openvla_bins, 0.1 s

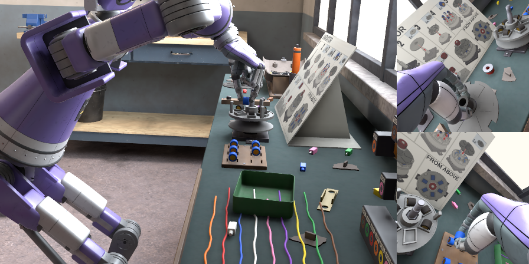R 124 -90 1246, -6 98 16, 96 10 -24, 3, tips 15 33 124, 16 58 126, 7 44 63, -10 42 56. L 139 -175 1610, -3 96 29, -83 -18 53, 16, tips 15 -30 124, 24 -61 125, 7 -61 125, -10 -43 55. Base. Camera 400, 2 -96 -29

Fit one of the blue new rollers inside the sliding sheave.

127 124 140 127 164 139 0 128 128 128 128 128 128 128 128 128 128 128 128 128 128 128 128 128 128 3 128 128 128 128 128 128 128 128 128 128 128 128 128 128 128
